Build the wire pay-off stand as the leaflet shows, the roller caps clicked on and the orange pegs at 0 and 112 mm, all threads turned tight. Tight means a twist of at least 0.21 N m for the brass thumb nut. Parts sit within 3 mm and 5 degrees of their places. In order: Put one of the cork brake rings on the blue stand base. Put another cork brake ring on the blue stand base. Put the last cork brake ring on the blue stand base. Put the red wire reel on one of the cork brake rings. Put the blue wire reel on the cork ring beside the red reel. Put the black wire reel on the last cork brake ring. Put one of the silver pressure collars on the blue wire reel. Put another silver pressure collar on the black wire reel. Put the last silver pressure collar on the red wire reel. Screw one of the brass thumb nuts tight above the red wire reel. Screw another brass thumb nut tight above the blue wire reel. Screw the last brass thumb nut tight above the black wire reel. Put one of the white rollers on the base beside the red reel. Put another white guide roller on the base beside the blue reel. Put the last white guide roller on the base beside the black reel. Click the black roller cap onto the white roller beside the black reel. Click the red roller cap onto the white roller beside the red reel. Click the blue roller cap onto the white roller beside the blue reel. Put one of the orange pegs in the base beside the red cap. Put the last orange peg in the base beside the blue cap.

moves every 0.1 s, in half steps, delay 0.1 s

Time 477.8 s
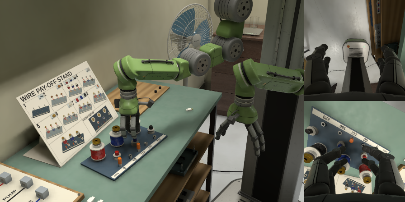C526 R480657509500600500484500401050t519467646i518532646m482532646r482468647e543603551 L576656483500600500426500567126t518574647i518426647m482426647r482574647e647607508

R482436466500534500500t500482500i500519500m500519500r500481500
R481436468499534502500t500483500i500519500m500519500r500481500
R481438468499532502500t500482500i500519500m500519500r500481500
R481440468500530500500t500484500i500516500m500516500r500484500
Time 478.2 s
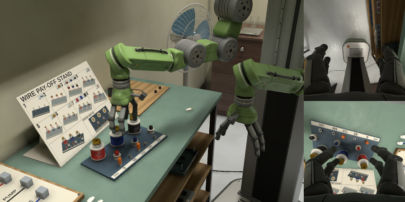C526 R476645503500600500462500407090t519447647i518552647m482552647r482448647e538595547 L576656483500600500426500567126t518574647i518426647m482426647r482574647e647607509

R484444471500528500500e473454474
R488458479497522501500m500504500
R494472487497514501500
R497484495500506500500t500501500
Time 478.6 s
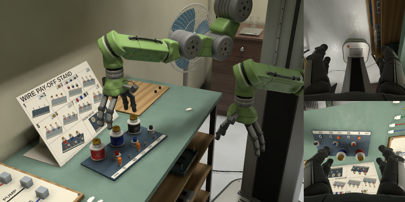C526 R471634496500600500443500418122t519431647i518568647m482568647r482432647e533584541 L576656483500600500426500567126t518574647i518426647m482426647r482574647e647608509

hold
hold
hold
hold
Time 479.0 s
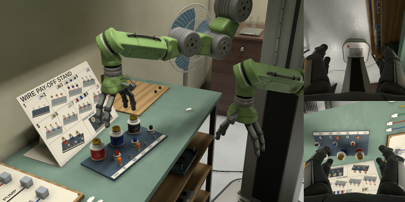C526 R471633496500600500442500419121t519432647i518568647m482568647r482432647e533583541 L576656483500600500426500567126t518574647i518426647m482426647r482574647e647608509

hold
hold
hold
hold
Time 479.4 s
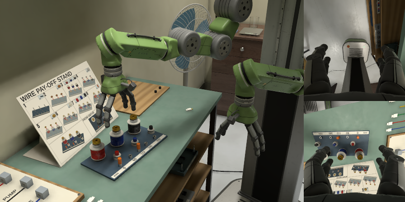C526 R471633496500600500442500419121t519432647i518568647m482568647r482432647e533583541 L576656483500600500426500567126t518574647i518426647m482426647r482574647e647608509

hold
hold
hold
hold
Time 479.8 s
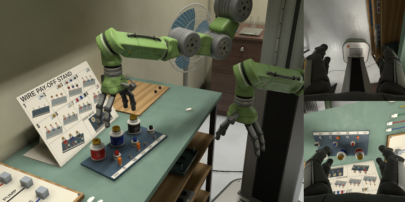C526 R471633496500600500442500419121t519432647i518568647m482568647r482432647e533583541 L576656483500600500426500567126t518574647i518426647m482426647r482574647e647608509

done
